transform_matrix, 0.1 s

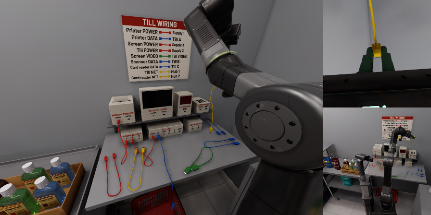R 409 416 1461, 83 27 -49, -32 95 0, 15. Base. Head 60 24. Camera -123 81 1426, 46 79 -41, 86 -51 0
matrix: -0.466 -0.318 0.825 0.409 -0.160 0.948 0.275 0.416 -0.870 -0.004 -0.493 1.461; gripper: 0.015
base: 0.000 0.000 0.000
head: 1.041 0.419

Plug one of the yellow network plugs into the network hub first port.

matrix: -0.517 -0.318 0.794 0.354 -0.174 0.948 0.266 0.429 -0.838 -0.001 -0.546 1.448; gripper: 0.000
head: 1.038 0.420
